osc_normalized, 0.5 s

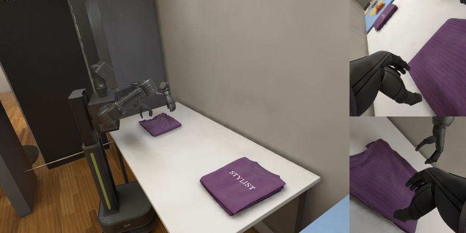R 319 101 134, -1 0 -100, 96 29 -1, 54, tips 13 6 104, 18 73 105, 3 73 106, -11 73 102, -23 73 92. L 526 161 125, -1 6 -100, -16 98 6, 54, tips 13 -6 105, 18 -72 105, 4 -73 105, -11 -73 102, -23 -75 92. Base. Camera 253 -1509 804, 16 90 -41, 96 -23 -12

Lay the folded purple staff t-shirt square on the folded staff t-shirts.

[0.054, -0.215, -0.038, -0.003, 0.020, -0.475, -0.35, 0.000, 0.000, 0.000, 0.000, 0.000, 0.000, 0.000, 0.000, 0.000, 0.000, 0.000, 0.000, 0.000, 0.000, 0.000, 0.098, -0.425, -0.170, 0.047, 0.016, -0.047, -0.35, 0.000, 0.000, 0.000, 0.000, 0.000, 0.000, 0.000, 0.000, 0.000, 0.000, 0.000, 0.000, 0.000, 0.000, 0.000, 0.000, 0.000, 0.000]
